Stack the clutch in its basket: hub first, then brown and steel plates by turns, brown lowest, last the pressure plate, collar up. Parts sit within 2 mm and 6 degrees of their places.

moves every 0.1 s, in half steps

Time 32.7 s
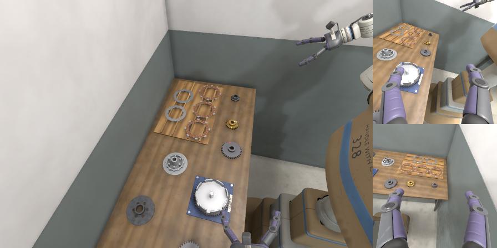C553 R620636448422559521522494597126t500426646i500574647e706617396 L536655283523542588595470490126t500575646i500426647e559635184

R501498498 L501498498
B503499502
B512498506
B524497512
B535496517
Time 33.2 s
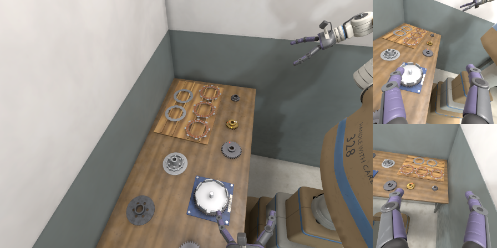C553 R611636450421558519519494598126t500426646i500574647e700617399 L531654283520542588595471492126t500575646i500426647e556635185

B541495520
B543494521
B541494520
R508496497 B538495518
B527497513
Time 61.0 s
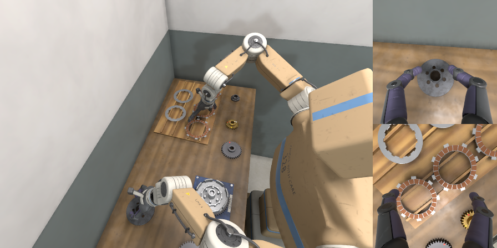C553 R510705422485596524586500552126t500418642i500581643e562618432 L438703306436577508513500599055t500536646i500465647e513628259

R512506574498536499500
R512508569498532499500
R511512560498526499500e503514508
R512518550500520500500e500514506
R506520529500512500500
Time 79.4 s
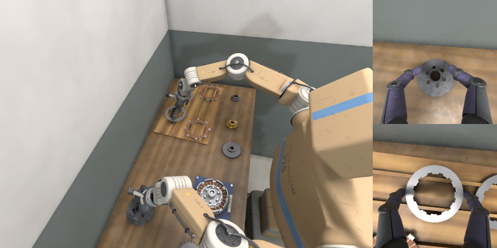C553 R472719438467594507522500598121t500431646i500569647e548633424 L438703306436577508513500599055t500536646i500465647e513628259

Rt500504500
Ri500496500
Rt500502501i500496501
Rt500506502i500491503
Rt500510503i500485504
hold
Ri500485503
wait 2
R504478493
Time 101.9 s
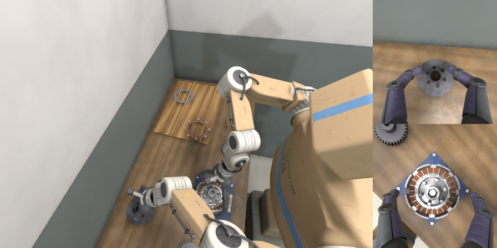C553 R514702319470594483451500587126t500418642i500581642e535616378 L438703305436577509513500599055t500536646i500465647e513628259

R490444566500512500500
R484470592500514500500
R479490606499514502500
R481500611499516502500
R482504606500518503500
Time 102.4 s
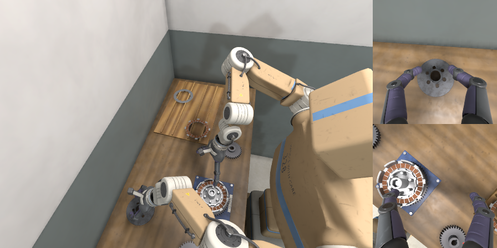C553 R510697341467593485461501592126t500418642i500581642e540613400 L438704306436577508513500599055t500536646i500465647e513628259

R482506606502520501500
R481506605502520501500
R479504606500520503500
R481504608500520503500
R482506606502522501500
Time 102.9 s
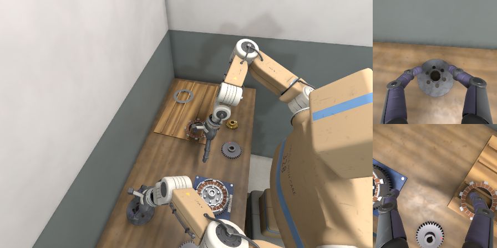C553 R504700373463593492480501598126t500418642i500581642e551618422 L438703306436577508513500599055t500536646i500465647e513628259

R481506605502522501500e544516554
R481506605500522503500
R480504602502522504500
R481506605502522504500
R481506605500522503500
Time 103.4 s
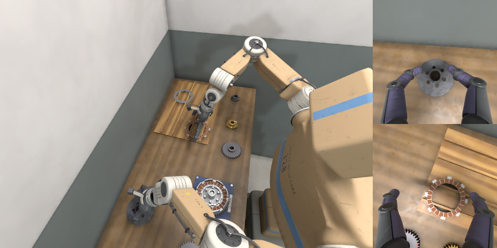C553 R498702399461592499498500600126t500418642i500581642e563623435 L438703306436577508513500599055t500536646i500465647e513628259

R480504602500522503500
R479504606503522503500
R479504606503522503500
R480504602502522504500e513508509
R480504602502520504500
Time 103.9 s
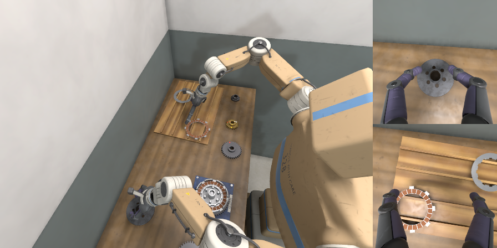C553 R492704427460591507518501598126t500418642i500581642e570627441 L438703306436577508513500599055t500536646i500465647e513628259

R481504605503520503500
R480504602503518503500
R479504604502518504500
R480504602502516504500
R481506595502514501500
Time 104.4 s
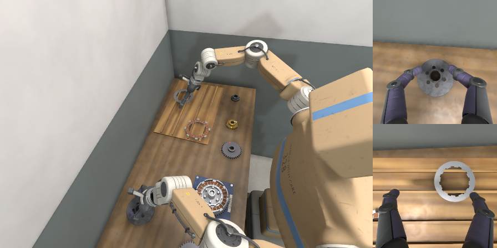C553 R486707459460590514535501594126t500418642i500581642e568630441 L438703306436577508513500599055t500536646i500465647e513628259

R483506583502512501500
R486510568503510503500
R489514549503508503500
R495518527
R499518507
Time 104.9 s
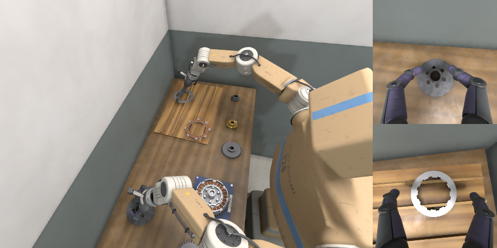C553 R483711474460590517541500591126t500418642i500581642e559635435 L438703306436577508513500599055t500536646i500465647e513628259

R503510497
R504502495
hold
hold
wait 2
R504496493
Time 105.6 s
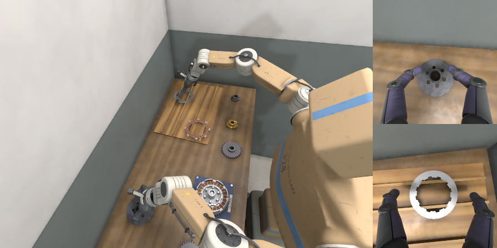C553 R483712474460590518541500591126t500418642i500581642e559636435 L438703306436577508513500599055t500536646i500465647e513628259

R505494491
hold
hold
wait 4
R504508495t500505503i500497502
R504520495
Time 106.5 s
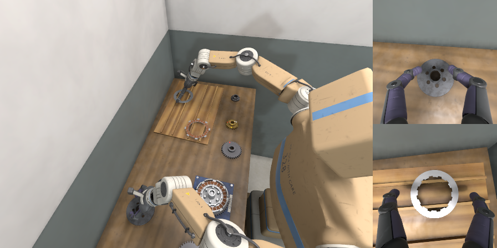C553 R483712473460590518541500591126t500418642i500581642e560636436 L438703306436577508513500599055t500536646i500465647e513628259

R503526497t500505502i500497502
R504522498t500503502i500496503
R504514495t500502501
R504508495t500502501i500495502
R504502495i500494502
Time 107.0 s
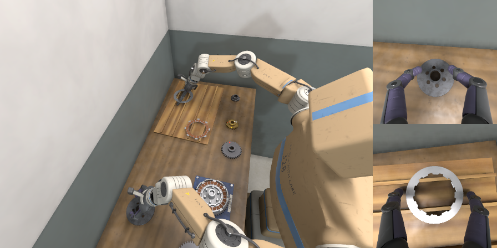C553 R483719473460590518541500591126t500425646i500576646e559640435 L438703306436577508513500599055t500536646i500465647e513628259

Rt500505502i500490504
Rt500501500i500500501
Ri500501500
Rt500503499i500497499
Rt500504499
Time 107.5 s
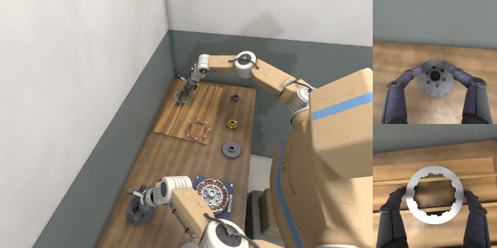C553 R483719473460590518541500591126t500428646i500573647e559640435 L438703306436577508513500599055t500536646i500465647e513628259

Rt500505500
Rt500505500i500495500
Ri500494500
Rt500504500i500494500
Ri500497501
R503498497t500503502i500494502
Rt500506503i500488504
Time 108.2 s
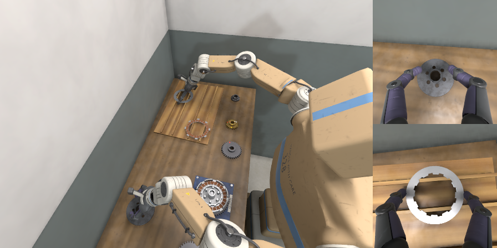C553 R483719473460590518541500591118t500433646i500567646e559640435 L438703306436577508513500599055t500536646i500465647e513628259

Rt500509503i500483504
Ri500484503
Rt500509502
hold
Rt500510502
hold
R504496495
R505478491
R506460481500498500500
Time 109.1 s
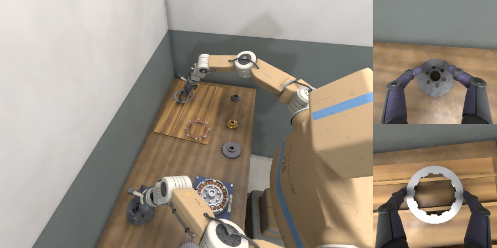C553 R483719473460590518541500591115t500434647i500566647e559639436 L438704306436577508513500599055t500536646i500465647e513628259

R514452451500494500500
R520458419500490500500
R524470399500488500500
R525480389500484500500
R526486385500482500500
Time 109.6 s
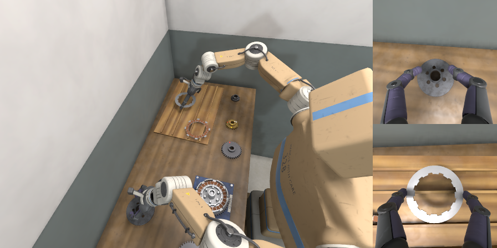C553 R487710453458590515532499595115t500434647i500566647e570632442 L438703306436577508513500599055t500536646i500465647e513628259

R524486383498482499500e509486502
R526486385498480499500e500484497
R526486385498478499500
R525486386498478499500
R525486386498478499500
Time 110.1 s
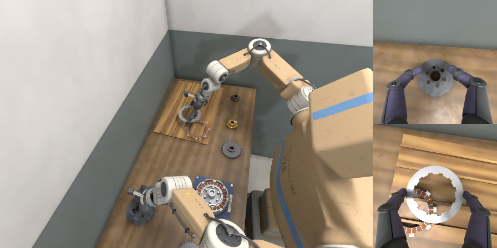C553 R493707423456590507515499599115t500434647i500566647e571629442 L438703306436577508513500599055t500536646i500465647e513628259

R526486385498478499500
R526486385498478499500
R523486385498476499500e460480470
R523488385498476499500e455476464
R525486386498476499500
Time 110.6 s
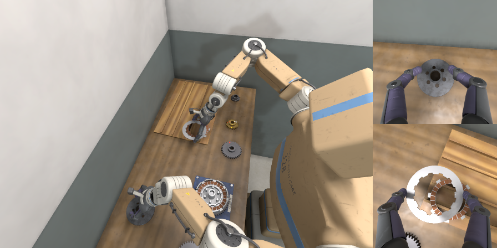C553 R499704393456590498494500600115t500434647i500566647e561624435 L438703306436577508513500599055t500536646i500465647e513628259

R526486388500476500500
R526486385500476500500
R525486386498476499500
R525486386498478499500
R525488386500478500500
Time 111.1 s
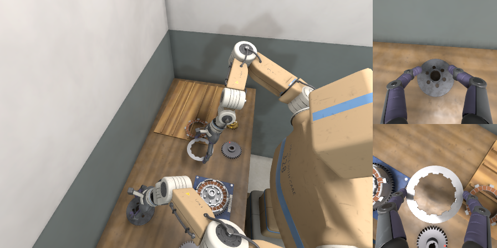C553 R505702367458590489475500597115t500434647i500566647e548619419 L438703306436577508513500599055t500536646i500465647e513628259

R526488385500478500500e454480415
R525488386498480499500e461482413
R525488389498482499500e468486412
R525490389499482502500i500484503
R522492395499484502500
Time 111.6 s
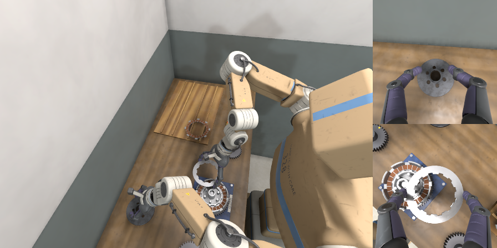C553 R511699337461590482458500591115t500434647i500566647e538614395 L438704306436577508513500599055t500536646i500465647e513628259

R520498406500488500500
R519508424500490500500
R515520447499492502500
R507524474497496500500
R505524491
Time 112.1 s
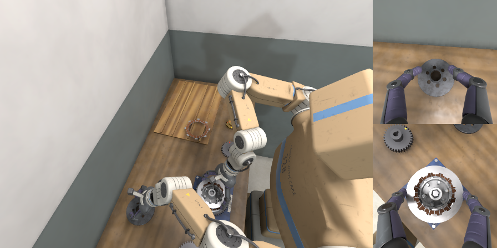C553 R515702316462590478449499586115t500434647i500566647e535617379 L438703305436577508513500599055t500536646i500465647e513628259

R503514500
hold
hold
hold
hold
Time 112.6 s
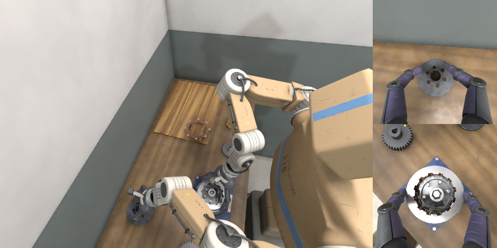C553 R515705316462590478449500586115t500434647i500566647e534619378 L438703306436577508513500599055t500536646i500465647e513628259

R502496501
R502498504
R502498504
hold
hold
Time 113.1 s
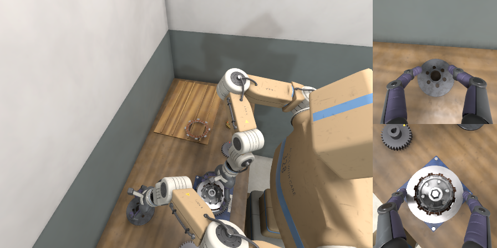C553 R515705317462590478449500586115t500434647i500566647e534619379 L438703306436577508513500599055t500536646i500465647e513628259

hold
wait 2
R502498501
R500502503500498497500
R500506503501498496500
R502508501
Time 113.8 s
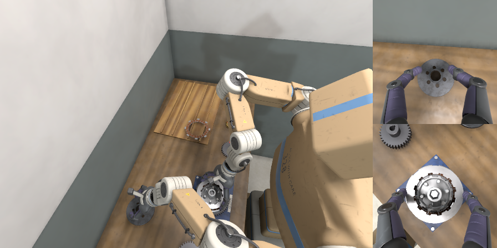C553 R515706317464591478449501586115t500434647i500566647e534620380 L438703306436577508513500599055t500536646i500465647e513628259

R503506500
R503506500
R504506501
R504506501
R503506500
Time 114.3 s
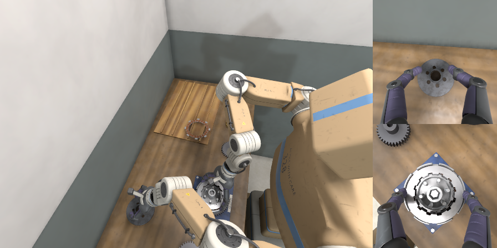C553 R515709317464591478449501586115t500434647i500566647e533621380 L438703306436577508513500599055t500536646i500465647e513628259

R501506498t500509502
R503504500
R503502500
hold
hold
Rt500504501i500492502
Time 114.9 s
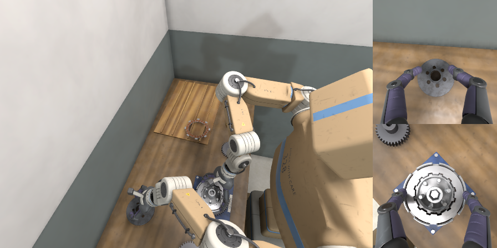C553 R515709317464591478449501586116t500433647i500566647e533622380 L438703306436577508513500599055t500536646i500465647e513628259

R503500500t500499500i500500501
Rt500498500i500502500
Rt500496500i500504500
Rt500493500i500507500
R503498500t500492499i500508499
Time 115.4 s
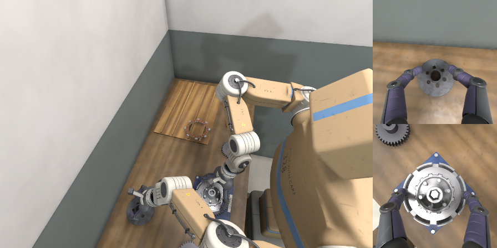C553 R515709317464591478449501586126t500428647i500572647e533622379 L438704306436577508513500599055t500536646i500465647e513628259

Rt500493498i500507499
Ri500502500
Rt500501500i500499500
hold
R503494500t500496497i500504497
R503476500t500493496i500507496
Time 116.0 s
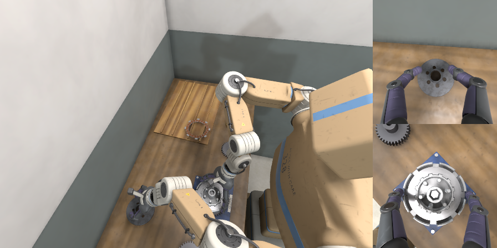C553 R515709317464591478449501586126t500424645i500574646e533622379 L438703306436577508513500599055t500536646i500465647e513628259

R502456504500502500500i500507496
R499440526500508500500
R495440554500512500500
R492460583500516500500
R487482603500520500500e523486586
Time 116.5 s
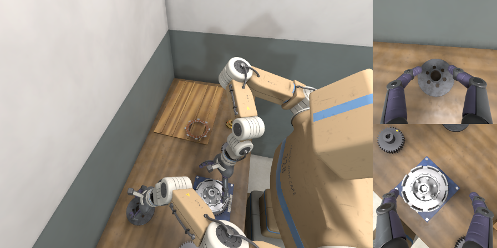C553 R514697327462591480455501589126t500418642i500581642e537614390 L438703306436577509513500599055t500536646i500465647e513628259

R488498611502522501500
R488504611502522501500
R488508609502524501500
R488510609502526501500
R488512609500526500500
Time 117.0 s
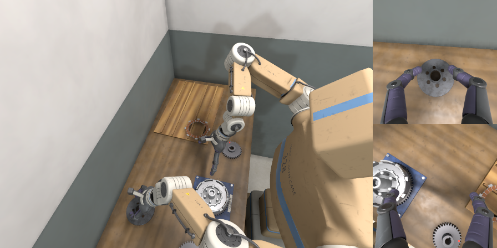C553 R510699357458590489475501597126t500418642i500581642e545616413 L438703306436577508513500599055t500536646i500465647e513628259

R488514609500524500500
R489516607502524501500e547524568
R486516607502524501500
R486516604502524501500
R488518606503522500500
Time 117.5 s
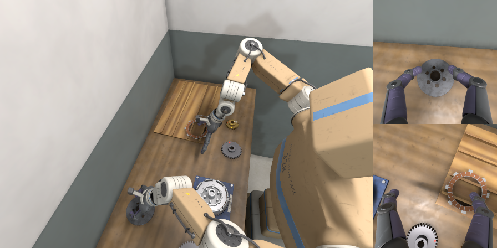C553 R506704386457590498497501600126t500418642i500581642e559623432 L438703306436577508513500599055t500536646i500465647e513628259

R490516600503520500500
R491516587502516501500
R492520570502512501500
R495522551502508501500
R498522527
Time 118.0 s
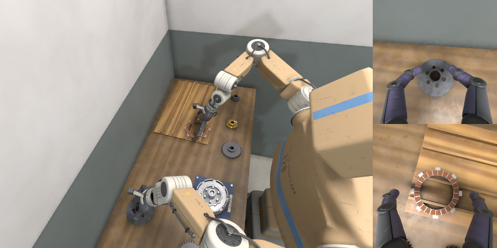C553 R503710408457590504510500599126t500418642i500581642e569630441 L438703306436577508513500599055t500536646i500465647e513628259

R499518507502502501500
R501510498
hold
hold
hold
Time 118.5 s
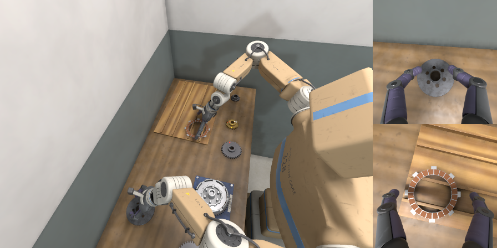C553 R503713410457590505511500599126t500418642i500581642e570632441 L438703306436577508513500599055t500536646i500465647e513628259

hold
hold
R501496496
R501496493
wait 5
R501496498
hold
hold
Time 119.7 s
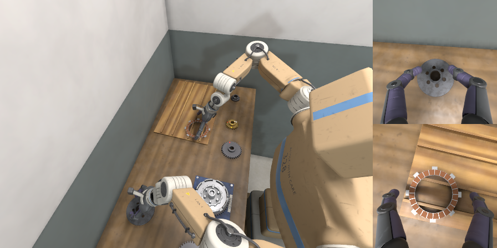C553 R503713409457590505511500599126t500418642i500581642e569632441 L438703306436577508513500599055t500536646i500465647e513628259

R503508497
R501520496e493504496
R501526496
R503522497
R503516497
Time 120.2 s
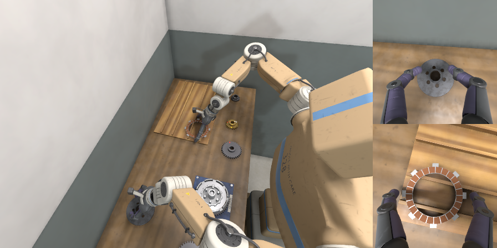C553 R502718409457590505511500599126t500418642i500581642e568633441 L438703306436577508513500599055t500536646i500465647e513628259

R503510497
R503504497
hold
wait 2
Rt500507504i500495503
hold
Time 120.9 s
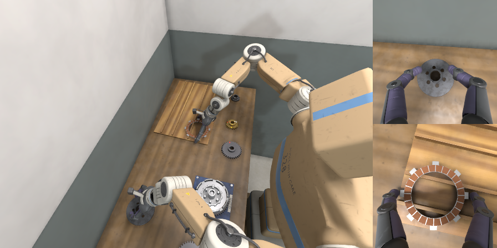C553 R503720409457590505511500599126t500419642i500581643e568634441 L438703306436577508513500599055t500536646i500465647e513628259

hold
Rt500501501i500495503
Rt500501500i500495502
Rt500504501i500491503
hold
Rt500508503i500490503
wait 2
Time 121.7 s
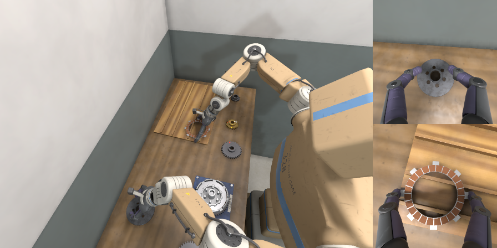C553 R503720409456590505511500599126t500423644i500576645e568634441 L438703306436577508513500599055t500536646i500465647e513628259

R502476494i500491504
R505456485500498500500
R507450456500492500500
R510456427500488500500
R513464405500484500500
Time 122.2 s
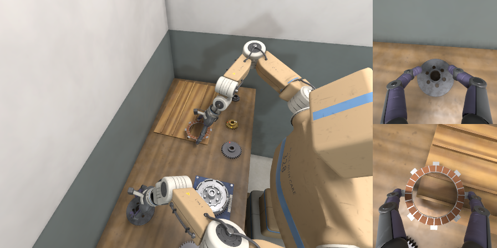C553 R504711401456590503506500600126t500424645i500577645e565629438 L438703306436577508513500599055t500536646i500465647e513628259

R515468394500482500500
R516472390500480500500e441468443
R516474390500476500500e443468437
R516476392500476500500e447472433
R516476390500476500500
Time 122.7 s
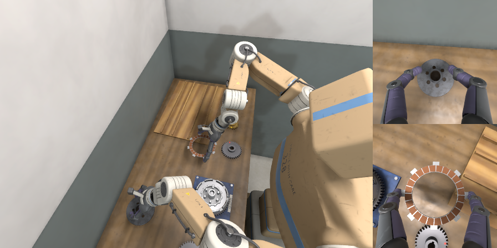C553 R507705373456590495487500599126t500424645i500577645e550621423 L438703306436577508513500599055t500536646i500465647e513628259

R516478390500474500500
R518480388498474499500
R516484390498476499500
R516486390500476500500
R516488390500476500500e473490415
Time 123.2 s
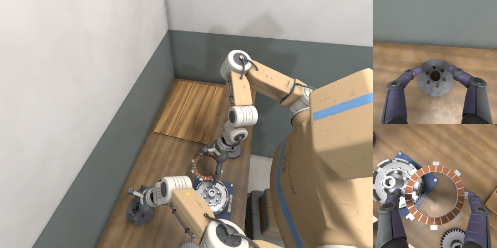C553 R512700341459590484463499593126t500424645i500577645e539616402 L438703306436577508513500599055t500536646i500465647e513628259

R516490390500478500500e478490415
R516496400500482500500
R515502412499484502500
R512516434497488500500
R507526458497492500500
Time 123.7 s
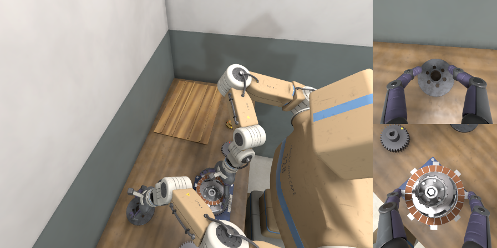C553 R515703318462590479451500587126t500424645i500577645e535616381 L438703305436577508513500599055t500536646i500465647e513628259

R504528480
R502522494
R503512500
R503502503t500507503i500492503
hold
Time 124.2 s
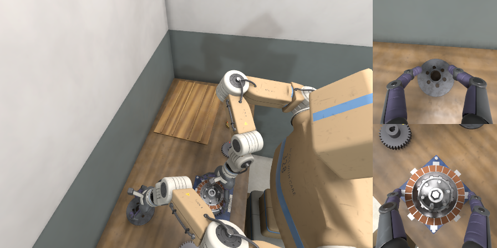C553 R515707316462590478450500586126t500424645i500577645e533620379 L438703306436577508513500599055t500536646i500465647e513628259

hold
hold
hold
hold
R503498503
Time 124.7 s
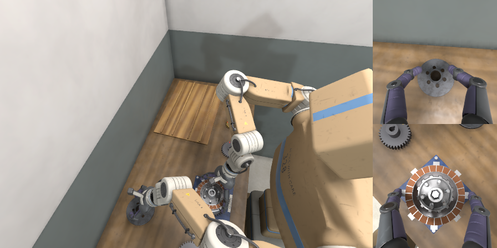C553 R515707316462590478450500586126t500424645i500577645e533621379 L438703306436577508513500599055t500536646i500465647e513628259

hold
hold
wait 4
R503500500
R503504500
R501506498
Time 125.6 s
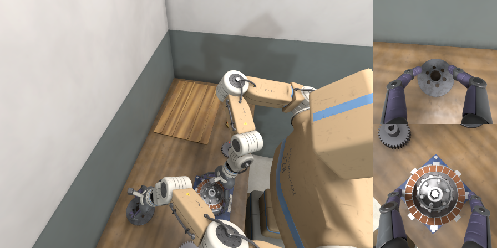C553 R515708317462590478450500586126t500424645i500577645e533621379 L438703306436577508513500599055t500536646i500465647e513628259

R501506498
R503506500
R503506500
R503506500
R503508500
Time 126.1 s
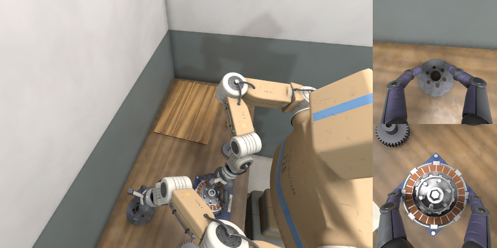C553 R515710317462590478450500586126t500424645i500577645e533623378 L438703306436577508513500599055t500536646i500465647e513628259

R503508500
R503506500
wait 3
Rt500503501i500495502
Rt500499500i500500501
Rt500498499i500502499
R503492500t500496497i500504497
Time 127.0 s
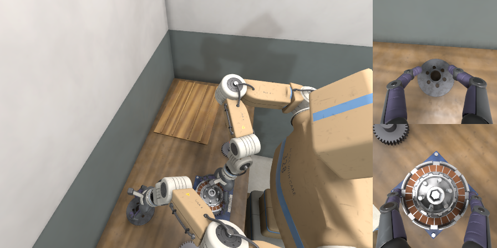C553 R515712317462590478450500586126t500422645i500579645e532624378 L438703306436577508513500599055t500536646i500465647e513628259

R503478500t500494496i500504496
R502460501t500496497i500503497
R496438510499500502500t500498499i500501499
R490422521499500504500
R478424544498500506500
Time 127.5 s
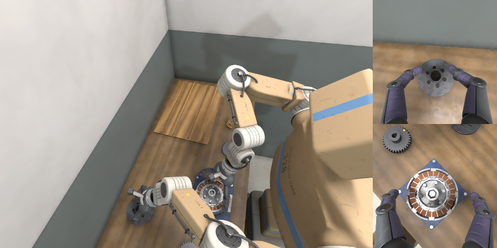C553 R514700319461589477450500586126t500417641i500582642e535616383 L438703306436577509513500599055t500536646i500465647e513628259

R465434565496500507500
R459448578495500509500
R455456585495500509500e536496605
R455460585495500509500
R455460583495500509500
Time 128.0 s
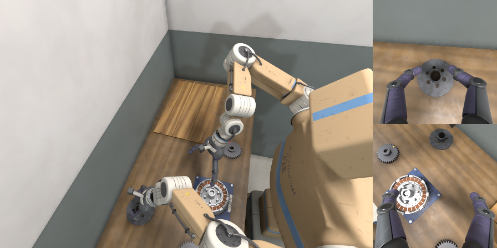C553 R504687337455585473449500586126t500418641i500582642e544612408 L438704306436577508513500599055t500536646i500465647e513628259

R454460587495500509500
R454460587495500509500 L504498498
R454462584495500509500 L505504497
R456462578496500510500 L510510495
R460464574498502509500 L511516494
